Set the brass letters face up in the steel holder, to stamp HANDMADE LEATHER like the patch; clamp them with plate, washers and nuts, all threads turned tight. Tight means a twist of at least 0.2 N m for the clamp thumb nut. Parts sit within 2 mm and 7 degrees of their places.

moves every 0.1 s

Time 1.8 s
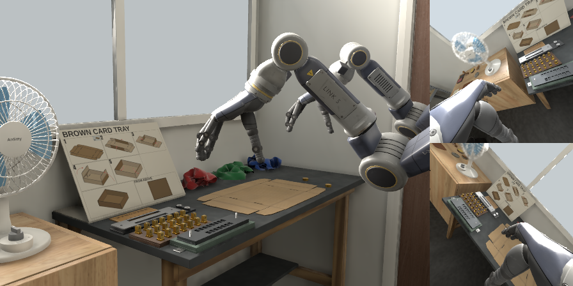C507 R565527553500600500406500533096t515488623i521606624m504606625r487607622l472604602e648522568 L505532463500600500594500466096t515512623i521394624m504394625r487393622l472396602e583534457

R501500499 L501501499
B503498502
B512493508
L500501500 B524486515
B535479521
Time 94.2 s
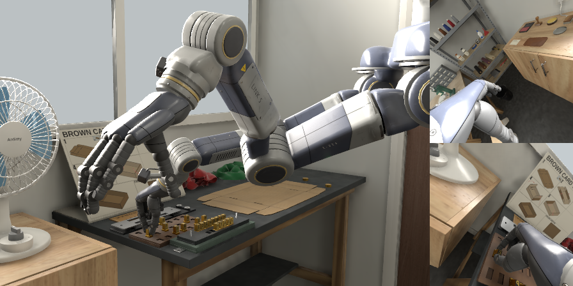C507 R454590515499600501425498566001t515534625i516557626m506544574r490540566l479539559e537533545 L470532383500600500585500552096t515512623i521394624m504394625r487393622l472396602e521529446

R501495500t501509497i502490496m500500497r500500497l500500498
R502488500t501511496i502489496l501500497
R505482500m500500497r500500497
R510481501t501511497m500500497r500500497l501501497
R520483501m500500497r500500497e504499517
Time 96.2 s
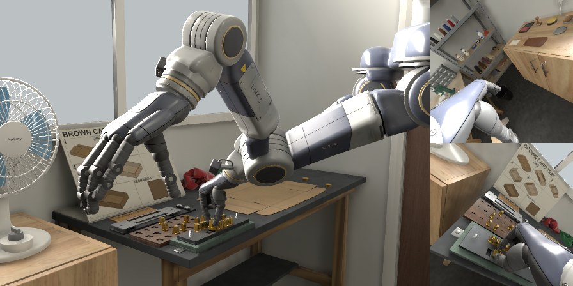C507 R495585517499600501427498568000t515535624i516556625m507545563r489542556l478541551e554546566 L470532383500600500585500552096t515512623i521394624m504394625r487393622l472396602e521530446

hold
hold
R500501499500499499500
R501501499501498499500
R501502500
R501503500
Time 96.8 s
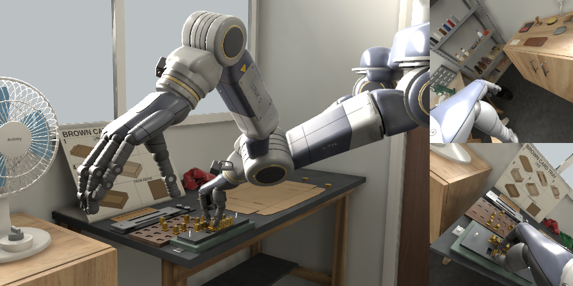C507 R495585517500600502425498567000t515535624i516556625m507545563r489542556l478541551e554546566 L470532383500600500585500552096t515512623i521394624m504394625r487393622l472396602e521530446

R501504500
R501504500
hold
hold
R501501500
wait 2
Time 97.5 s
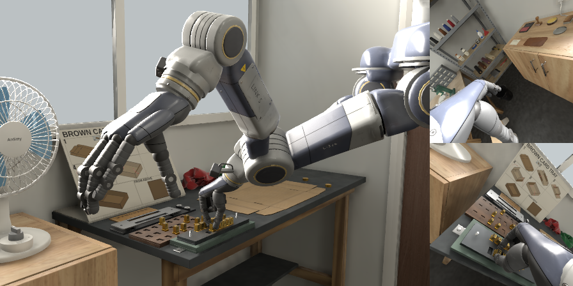C507 R495586517500600502426498567000t515535624i516556625m507545563r489542556l478541551e555546566 L470532383500600500585500552096t515512623i521394624m504394625r487393622l472396602e521530446

Rt502511496r500501500l500501500
Rt501505498i501495498
R501501500t500499500i500499500r500499500l500499500
R501502500t500498500i500501500r500499500l500499500
Rt500498500i500503500
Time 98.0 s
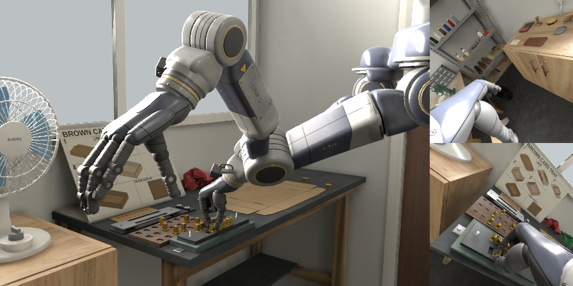C507 R495587517500600502426498567003t515533624i516558626m507545563r490542556l477541551e555546565 L470532383500600500585500552096t515512623i521394624m504394625r487393622l472396602e521530446

Rt500497500i499504500
hold
R501499500t500499500i499503500m500498503r500500503l501500502
R501496500m500498505r500499503l501499503
R501493500m500499508r500499507l501498506e496494501
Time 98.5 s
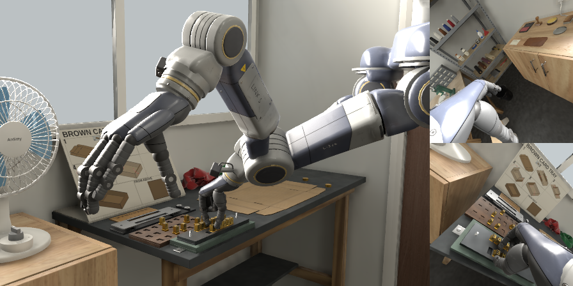C507 R496585517500600502426498567007t515531624i515562626m507543567r490541559l478540554e555546566 L470532383500600500585500552096t515512623i521394624m504394625r487393622l472396602e521530446

R501490500
R496492502t500499500i500501500m500500504r500500504l500500503
R489496506m500500502r500500502l501500502
R481499510m500500502r500500502
R474501514499499500500m499500502
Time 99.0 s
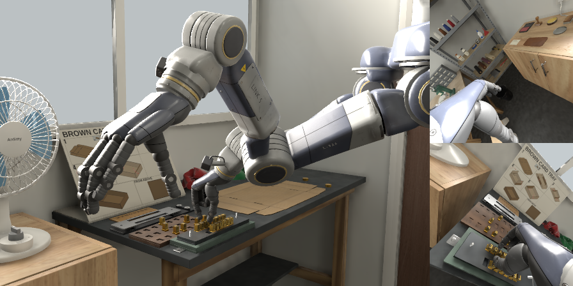C507 R489583520500600502425499566008t515530624i515564626m507543573r490540565l479539559e552543566 L470532383500600500585500552096t515512623i521394624m504394625r487393622l472396602e521530446

R471503515m499501502r500500501l500500501e495491503
R473505515e494491502
R478506512500499501500e496495501
R483504509e498497500
R490502506e498497500
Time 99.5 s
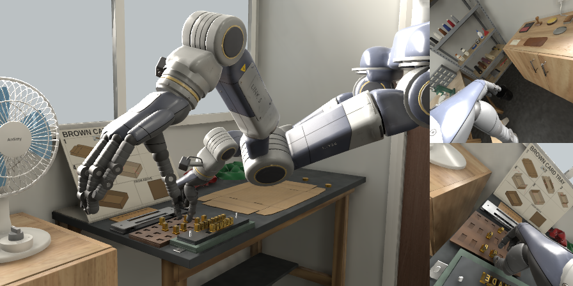C507 R476585527500600501424499565009t515530624i515564626m506544574r490540566l478539559e550540567 L470532383500600500585500552096t515512623i521394624m504394625r487393622l472396602e521530446

R497501502500500501500
hold
hold
hold
R501507499
R501513499t500503501i500495500
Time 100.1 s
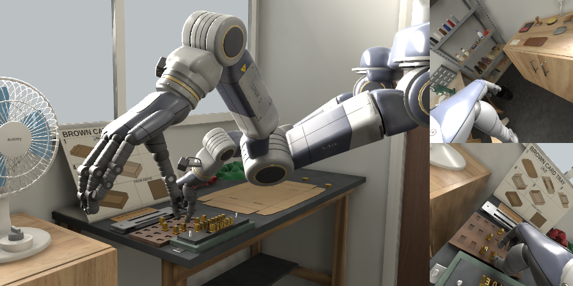C507 R475586527499600501424499565009t515530624i515564626m506544574r490540566l478539559e550540566 L470532383500600500585500552096t515512623i521394624m504394625r487393622l472396602e521530446

R501512499t500504501i500494500
R501508499t500505500i501494500
R501505500t500506500i501494500
Rt500506500
Rt500504498i500495498m500500499
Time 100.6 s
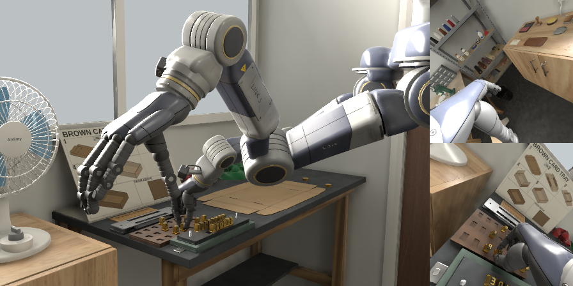C507 R475590526499600501424499565001t515535625i516557627m506544574r490540566l478539559e551541566 L470532383500600500585500552096t515512623i521394624m504394625r487393622l472396602e521530446

R501499500t501508496i501491496m500500497r500500498l501500498
R501495500t501512495i502488495r500500497
R501488499m501500497r500500497l501500497
R504483497m501500497r500500497
R508481494m500500497r500500497l501500497
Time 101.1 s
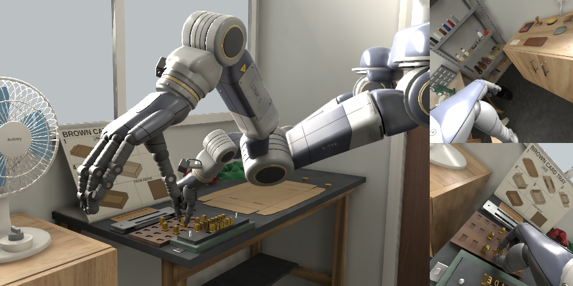C507 R476585526499600501424499565000t515535624i516556625m507544570r490540562l479539556e550540566 L470532383500600500585500552096t515512623i521394624m504394625r487393622l472396602e521530446

R516483488500501500500m500500497r500500497e497495500
R524487482e498498498
R528493478500501500500m500500497r500501497l500500498e499503495
R528499479e500506493
R522502483500501500500m500500497r500501498l500501498e500506493
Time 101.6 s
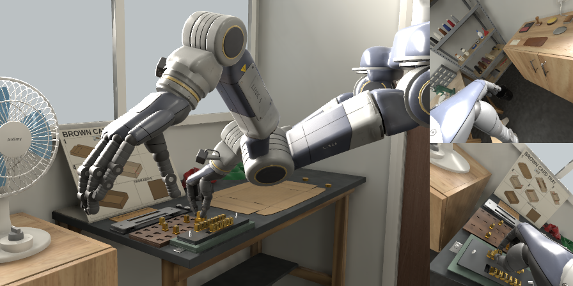C507 R488579517499600501425498567000t515535624i516556625m506544566r490541558l479539553e550541564 L470532383500600500585500552096t515512623i521394624m504394625r487393622l472396602e521530446

R515503488
R509507494t502512497m500500497r500501498l500501499
R504511499500500499500
R502512502
R502511502m500501500r499501499l500501499
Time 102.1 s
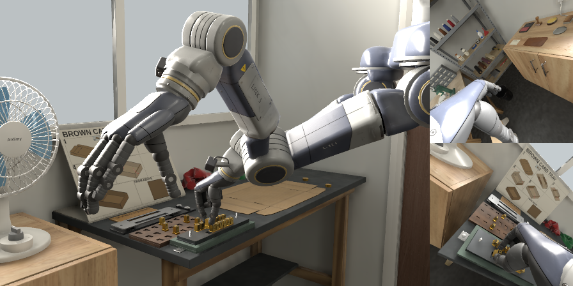C507 R493583514499600501426499567000t515535624i516556625m507544563r490542556l479540551e551544563 L470532383500600500585500552096t515512623i521394624m504394625r487393622l472396602e521529446

R501507500
hold
R501500500
hold
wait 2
R501501499501499500500
